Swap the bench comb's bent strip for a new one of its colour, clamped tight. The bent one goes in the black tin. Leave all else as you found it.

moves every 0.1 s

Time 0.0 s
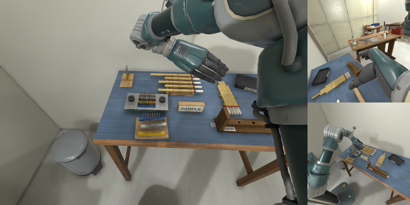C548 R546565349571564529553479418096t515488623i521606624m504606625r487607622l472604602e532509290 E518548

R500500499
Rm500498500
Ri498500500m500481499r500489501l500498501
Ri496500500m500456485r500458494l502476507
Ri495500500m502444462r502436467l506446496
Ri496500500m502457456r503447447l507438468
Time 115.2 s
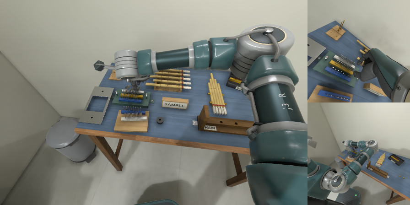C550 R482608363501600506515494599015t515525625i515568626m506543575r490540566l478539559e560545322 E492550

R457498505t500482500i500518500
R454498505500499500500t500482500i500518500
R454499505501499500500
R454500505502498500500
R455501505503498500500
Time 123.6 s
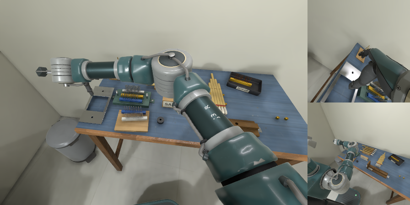C550 R434611371503598519503481598096t515490623i524604625m506605625r490540566l478539559e513557320 E492550

R501517502t500516501i500484501m500487500e500518499
R500520502t500508501m500487500e500525498
R501523502t500505500i500495500m500495500
R501523502i500498500m500495500
R500519501t500508500i500497500m500499500
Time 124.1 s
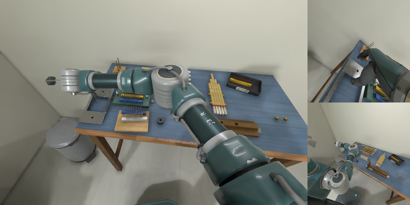C550 R434623372503598519503481598072t515503624i524590625m506592625r490540566l478539559e513567319 E492550

R500514501t500501500i500499500m500498500
R500510500m500498500
R500507500
hold
hold
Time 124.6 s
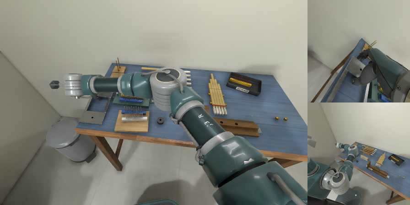C550 R434627373503598519503481598070t515504624i524589625m506589625r490540566l478539559e512569319 E492550

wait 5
Rt500505500i500495500m500495500
hold
Rt500505500i500495500m500495500
Rt500505500i500495500m500495500
Rt500505500i500495500m500495500
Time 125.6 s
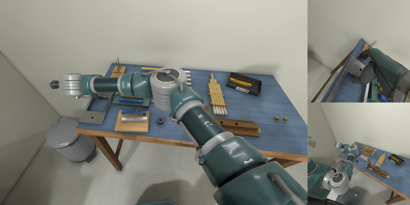C550 R434627373503598519503481598059t515509624i524584625m506583625r490540566l478539559e512569319 E492550

Rt500505500i500499500m500495500
Rt500499500m500499500
Rt501513499i500494500m500495499r500500499l501500499
Rt502526496i499486499m500489497r500500497l501500497
Rt503537492i499481498m500483496
Ri498482497r500500497
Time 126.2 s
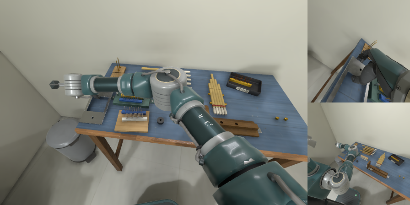C550 R434627373503598519503481598053t515512624i524581626m506580625r490540563l479539557e512569319 E492550

Rt502537491i498480496m500482495r500500497l501501497
Ri498481497
Rr500500497
Rr500501497l500500498
R500498499
R500496499r500501497l500500498
